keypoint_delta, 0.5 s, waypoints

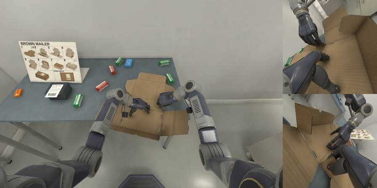R 137 642 435, -3 97 25, -100 -1 -8, 0, tips 9 40 123, 22 56 126, 4 52 125, -12 49 121, -28 50 109. L -12 675 402, 2 100 1, -97 2 -24, 96, tips 16 10 122, 21 -106 124, 4 -106 125, -13 -107 122, -28 -104 102. Base. Head 0 50. Camera 690, 0 77 64, 100 0 0

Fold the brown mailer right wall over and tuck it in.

R500499520495500496496500493t504522491i498483493m500496498r500498499l500501500 L500501500497498495496502498t500503501i500500499m499508502r500501500l500500501 B500500500
